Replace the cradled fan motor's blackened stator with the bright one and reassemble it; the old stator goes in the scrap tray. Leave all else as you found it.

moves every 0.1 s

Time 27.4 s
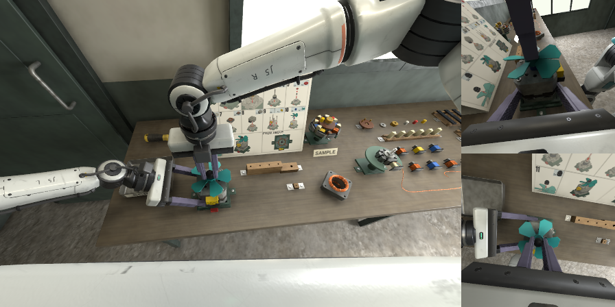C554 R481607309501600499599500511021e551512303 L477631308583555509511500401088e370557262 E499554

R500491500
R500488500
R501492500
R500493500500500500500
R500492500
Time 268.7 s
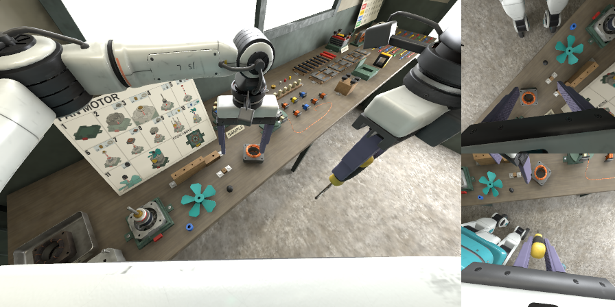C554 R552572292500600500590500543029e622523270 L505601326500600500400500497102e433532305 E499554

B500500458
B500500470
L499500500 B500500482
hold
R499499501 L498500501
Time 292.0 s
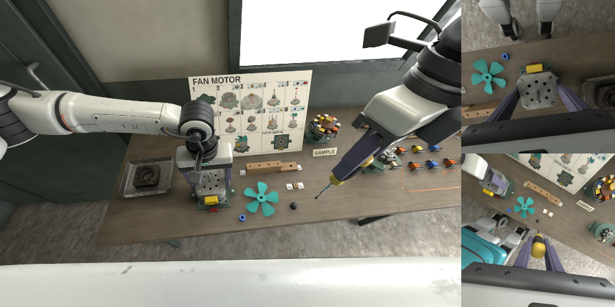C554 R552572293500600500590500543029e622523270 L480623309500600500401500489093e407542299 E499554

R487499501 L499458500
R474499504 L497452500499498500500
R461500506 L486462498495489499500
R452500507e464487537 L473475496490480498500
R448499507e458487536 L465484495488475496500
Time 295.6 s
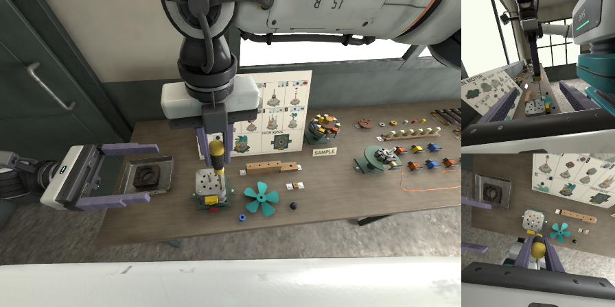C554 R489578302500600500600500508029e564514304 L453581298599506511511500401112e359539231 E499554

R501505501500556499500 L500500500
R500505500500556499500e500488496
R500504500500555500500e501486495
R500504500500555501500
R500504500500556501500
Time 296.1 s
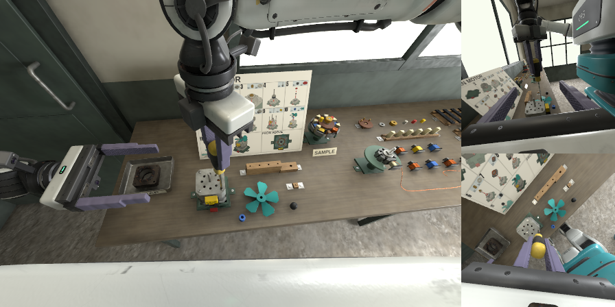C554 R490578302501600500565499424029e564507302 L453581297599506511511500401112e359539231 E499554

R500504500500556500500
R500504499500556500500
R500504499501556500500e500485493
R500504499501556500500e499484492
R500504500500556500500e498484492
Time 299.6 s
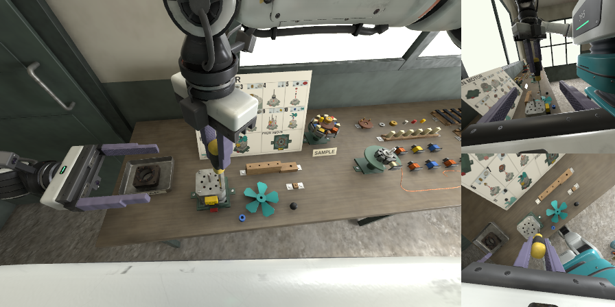C554 R489578302500600499580500441029e565510303 L453581297599506511511500401112e359539231 E499554

R499500499500441500500
R500500499501441500500
R500500499500441500500
R500501500500444500500e499508502
R500503500500454500500
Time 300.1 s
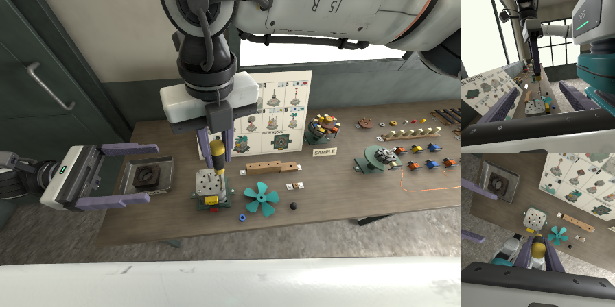C554 R489578302500600499589500546029e564517305 L453581297599506511511500401112e359539231 E499554

R500505500500470500500
R500504500500506500500
R500503500500540500500
R500503500500555500500
R500503500500558500500
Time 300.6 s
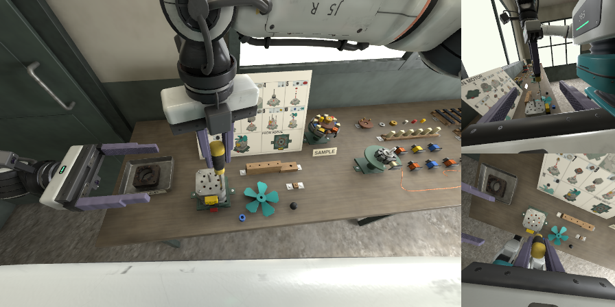C554 R489578302500600500594500533029e564516305 L453581297599506511511500401112e359539231 E499554

R500503500499559500500e502489497
R500503500499559500500
R500503500500558500500
R501503500500558500500
R501503500500559501500e503487495
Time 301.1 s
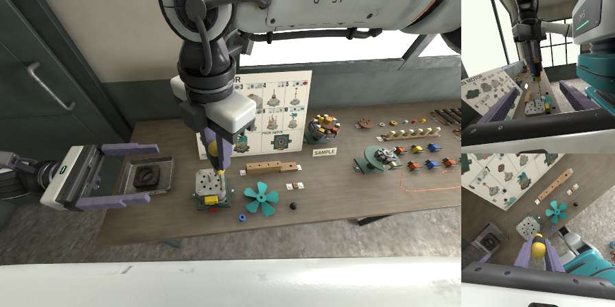C554 R490578302501600500565499424029e564510303 L453581297599506511511500401112e359539231 E499554

R501503500500559501500
R500503500500558500500
R500503500500558500500
R500503500500559500500e498484493
R500503500501559500500
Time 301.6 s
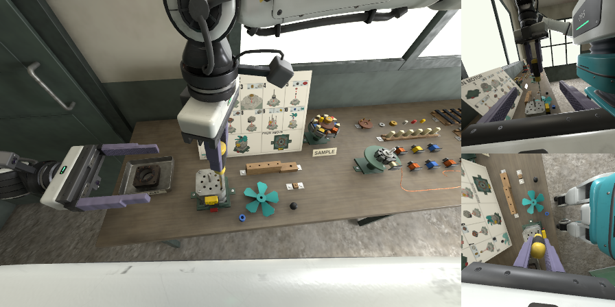C554 R490579302500600499473499404029e565503300 L453581297599506511511500401112e359539231 E499554

R500503499501559499500
R500503500500558499500
R500502500500558500500e496483490
R500502500501558500500
R499502500501558499500
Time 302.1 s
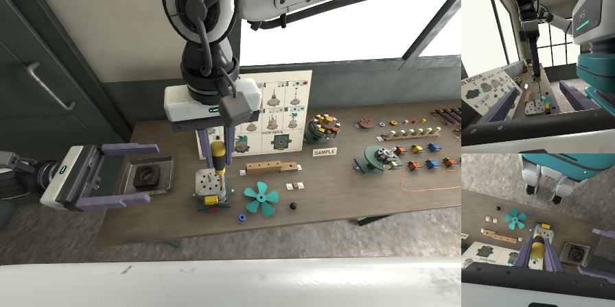C554 R490579302499600499400499490029e563493295 L453581297599506511511500401112e359539231 E499554

R499502500500558499500
R500502500500558499500e491480486
R500502500500555500500
R500502500500534500500
R500502500500512499500
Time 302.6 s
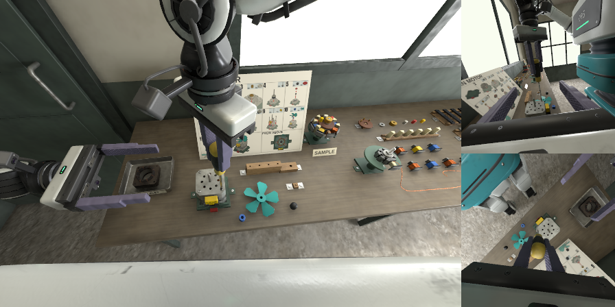C554 R489579302499600499433500574029e559485289 L453581297599506511511500401112e359539231 E499554

hold
R501502500500501500500
hold
R501502500500500500500
R500499500500496500500
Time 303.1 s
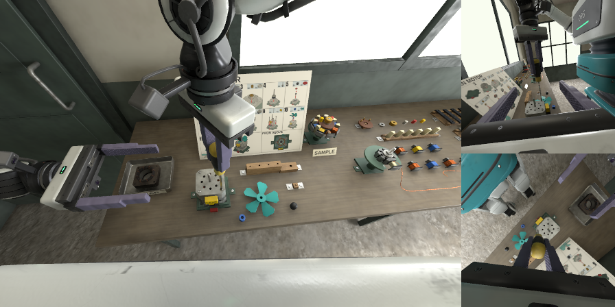C554 R489579301499600500435500576029e559485288 L453581297599506511511500401112e359539231 E499554

R501497500500488500500
R501496501500469500500
R500498501500451500500
R500500501500443500500
R500500500500441500500
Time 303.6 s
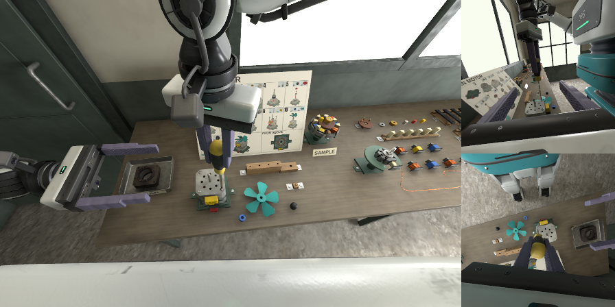C554 R490578302500600500402500518029e562491293 L453581297599506511511500401112e359539231 E499554

R500500500500442501500
R500500500500442501500e505516509
R500500501500441500500
R500499501500441500500
R500500501500442500500
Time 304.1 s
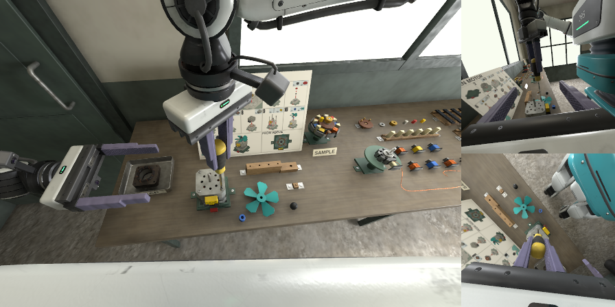C554 R490578302500600499441500419029e564501299 L454581297599506511511500401112e359539231 E499554

R500500501500442501500e502513506
R500500500500441501500
R500500500500441500500
R499500500500441500500
R499500500500442500500
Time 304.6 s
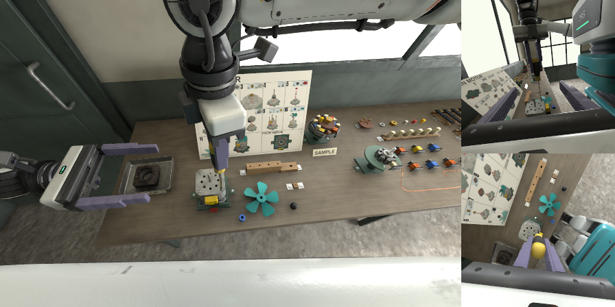C554 R490578302500600499547500412029e565509302 L453581297599506511511500401112e359539231 E499554

R499500500500442500500
R499500499500441500500e499509503
R500500499500441500500
R500500499500441500500
R500500500500441500500
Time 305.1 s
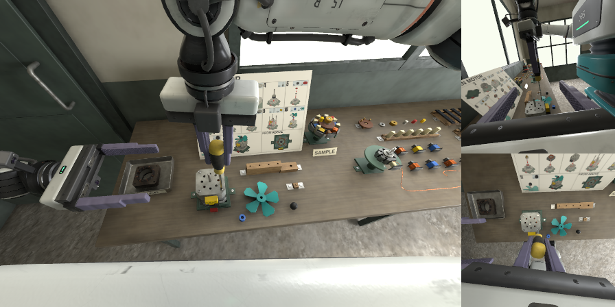C554 R489578302500600499600500504029e564516304 L454581297599506511511500401112e359539231 E499554

R499500500500444500500
R499503500500454500500
R500506499500470500500
R500504500500506500500e502499500
R500503500500540500500e503491498
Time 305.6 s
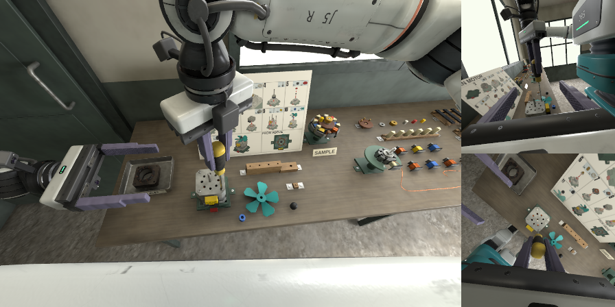C554 R489579302500600500576500565029e564519305 L453581297599506511511500401112e359539231 E499554

R500503500500555500500
R501503501500558500500
R501503501500559500500
R501503501500559500500
R501503500500559500500e503488496
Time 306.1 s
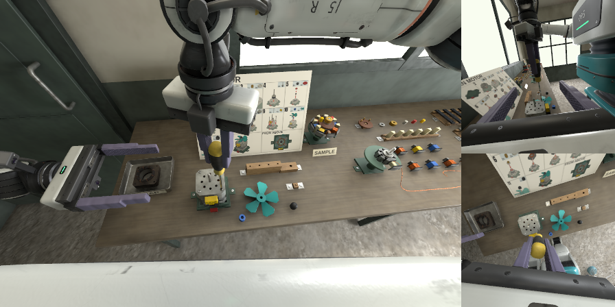C554 R489579302500600500591499459029e564514304 L453581297599506511511500401112e359539231 E499554

R501503500500558500500
R500503500500558500500
R500503500500559500500
R500503500500559500500e501486495
R500503500500558500500
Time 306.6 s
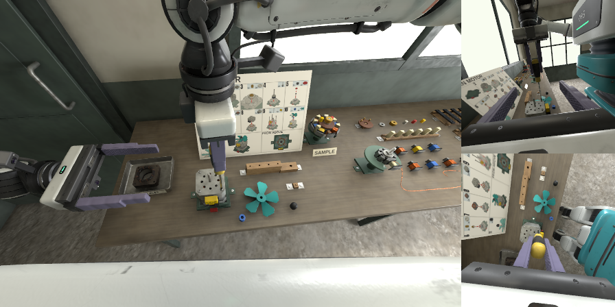C554 R490579302500600499505499400029e565507302 L453581297599506511511500401112e359539231 E499554

R500503500500558500500
R500503500501559500500
R500503500501559500500e498483492
R500503500500559500500
R500503500500559500500
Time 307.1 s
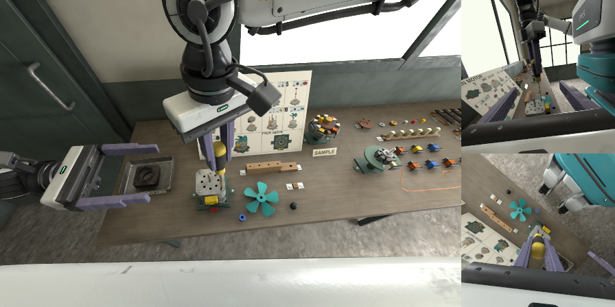C554 R490579302500600499414499449029e564499298 L453581297599506511511500401112e359539231 E499554

R500503500500558499500
R500503500500558499500e493481489
R500503500501559499500
R500503499501559499500
R500503500500554499500
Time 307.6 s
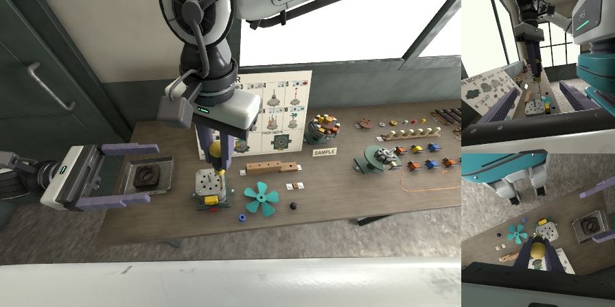C554 R490579302500600500415500553029e561490292 L454581297599506511511500401112e359539231 E499554

R500503500500534500500
R500503500500513500500
hold
hold
R501499500500496500500
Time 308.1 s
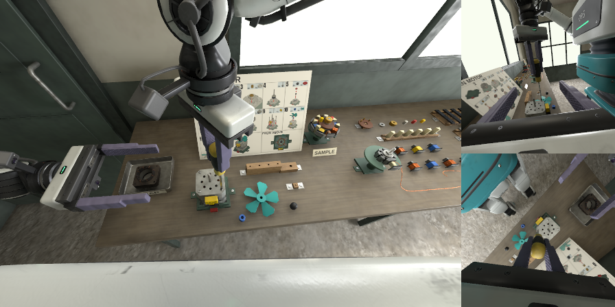C554 R489579302500600500434500575029e559487290 L454581297599506511511500401112e359539231 E499554

R501497500500488500500
R501497501500470500500
R500498501500452500500
R500499501500443500500
R501500500500441501500
